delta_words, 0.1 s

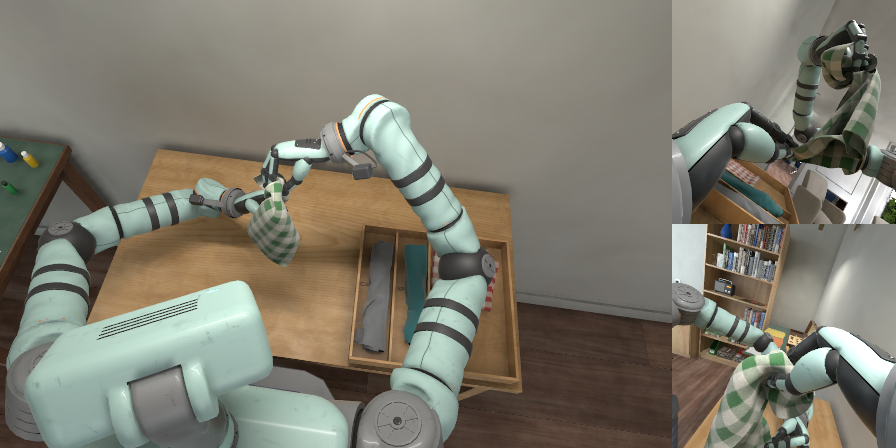R -81 602 377, -44 77 -45, -89 -34 29, 0, tips 13 30 106, 18 42 105, 4 42 106. L -93 761 401, 52 -13 -85, -76 38 -52, 0, tips 10 -41 103, 18 -41 105, 1 -43 106. Base. Camera 985, 3 88 47, 100 -3 0

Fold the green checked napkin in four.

R up 10 near 1t503534483i496478488m500488493 L up 9 tipaway 0t507473485i497519489m503510494
